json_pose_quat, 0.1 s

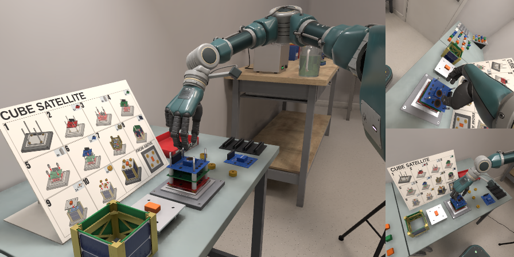R 483 -90 143, 1 1 -100, 22 98 2, 40, tips 15 19 125, 24 74 125, 6 74 126, -10 40 66, -22 39 60. Base. Camera 269 620 420, 26 -91 -31, -96 -27 -1
{"arm": {"position": [0.483, -0.090, 0.143], "rotation": [0.004, 0.110, 0.994, 0.007], "gripper": 0.040, "thumb": [0.015, 0.019, 0.125], "index": [0.024, 0.074, 0.125], "middle": [0.006, 0.074, 0.126], "ring": [-0.010, 0.040, 0.066], "little": [-0.022, 0.039, 0.060]}, "base": [0.000, 0.000, 0.000]}

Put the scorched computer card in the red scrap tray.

{"arm": {"position": [0.482, -0.095, 0.123], "rotation": [0.002, 0.110, 0.994, 0.005], "index": [0.024, 0.074, 0.126], "middle": [0.006, 0.074, 0.125], "ring": [-0.010, 0.040, 0.065], "little": [-0.021, 0.040, 0.060]}}
